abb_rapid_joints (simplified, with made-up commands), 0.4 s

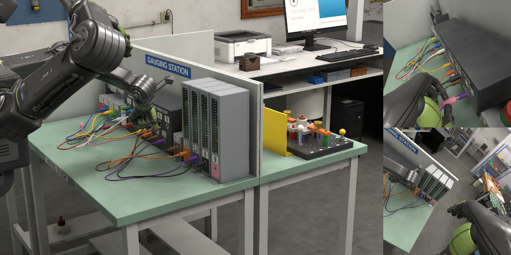R joints 142 49 -78 120 111 -105 75, 302 -167 440, 0 0 -100, 100 0 0, 96, tips 15 -12 123, 21 106 124, 4 106 125, -13 107 122, -28 104 102. L joints 95 12 -110 75 -111 97 -21, 591 129 96, 33 -4 -94, 0 -100 5, 2, tips 18 -35 106, 18 -58 108, 6 -45 62, -10 -43 56, -22 -42 51. Torso joints 379. Base. Camera -261 -1505 710, 50 81 -31, 85 -53 -3
T_ROB_R: MoveAbsJ [142.3,49.5,-77.7,120.4,111.2,-105.0,74.8], v10, fine, tool0;
T_ROB_R: g_MoveTo 96.0;
T_ROB_R: Set_thumb [15.0,-12.0,123.1];
T_ROB_R: Set_index [21.1,105.6,124.2];
T_ROB_R: Set_middle [4.0,106.3,125.3];
T_ROB_R: Set_ring [-12.5,106.7,121.6];
T_ROB_R: Set_little [-28.1,104.4,102.2];
T_ROB_L: MoveAbsJ [95.3,12.4,-109.5,74.7,-110.7,97.2,-20.5], v10, fine, tool0;
T_ROB_L: g_MoveTo 1.8;
T_ROB_L: Set_thumb [17.7,-34.5,106.2];
T_ROB_L: Set_index [18.3,-57.5,108.2];
T_ROB_L: Set_middle [6.2,-45.1,62.3];
T_ROB_L: Set_ring [-10.1,-43.2,55.9];
T_ROB_L: Set_little [-22.0,-41.7,50.6];
Set_torso [379.4];
Set_base [0.0,0.0,0.0];

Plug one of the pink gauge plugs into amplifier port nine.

T_ROB_R: Set_thumb [14.9,-12.0,123.1];
T_ROB_L: MoveAbsJ [94.6,10.2,-109.6,67.3,-110.7,94.8,-26.7], v80, fine, tool0;
T_ROB_L: g_MoveTo 0.3;
T_ROB_L: Set_thumb [18.6,-39.9,103.9];
T_ROB_L: Set_index [19.3,-51.5,105.0];
T_ROB_L: Set_middle [6.2,-44.3,62.9];
T_ROB_L: Set_ring [-10.6,-42.7,55.5];
T_ROB_L: Set_little [-21.5,-41.7,50.5];
